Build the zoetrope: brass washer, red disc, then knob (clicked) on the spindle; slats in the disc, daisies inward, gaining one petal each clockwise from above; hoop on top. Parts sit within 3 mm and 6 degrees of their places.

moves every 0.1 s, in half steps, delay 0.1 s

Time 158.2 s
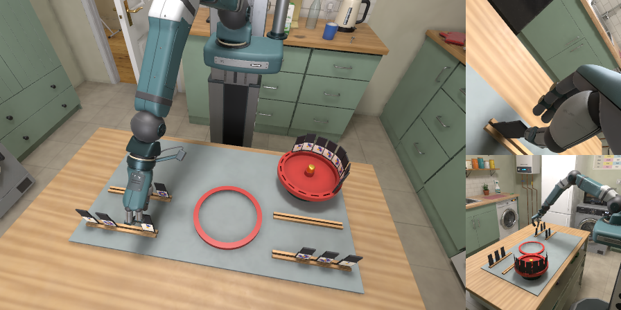C546 R446639326484599502485500401018t515530625i521563625m504563625e477525413

R500534498
R500528500t500506500i500496500m500494500
Rt500505500i500496500m500494500
R500504502t500505500i500496500m500494500
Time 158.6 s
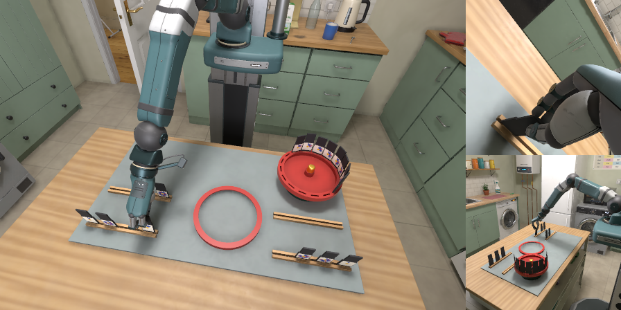C546 R446646326484599502486500401009t515535625i521559625m504558626e476530411

Rt500505500i500495500m500494500
R500498500i500495500m500499500
R500484500t500500499i500495500
R502468502t500505498i500499499m500497498
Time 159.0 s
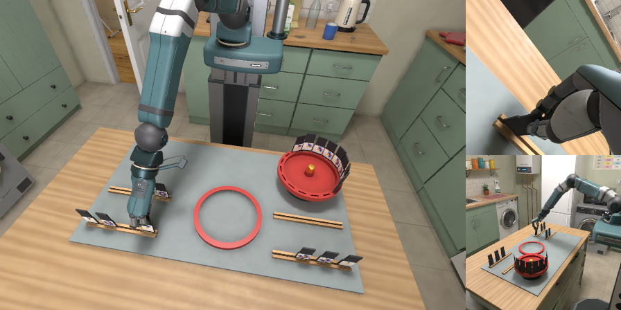C546 R446646326484599502486500401001t515538625i521555626m504554627e476530411

R516460509500498500500t500510497i500497498m500495498
R535460521500496500500t501514496i499496498m500494498
R559462536500492500500t501514496i499493498
R578464550500490500500t501512496i499492497
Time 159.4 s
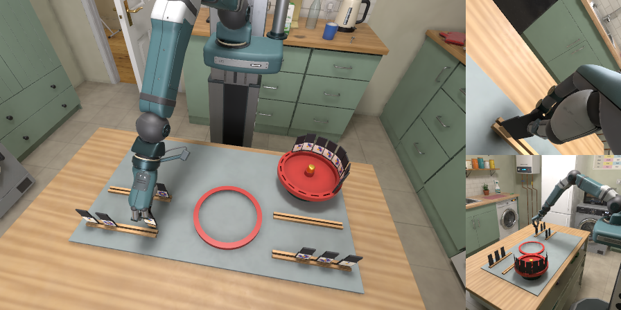C546 R449639328484599502487500401000t515540625i521555625m504553626e478522413

R588468557500488500500
R594470557500486500500
R596474557500486500500
R596476559500486500500
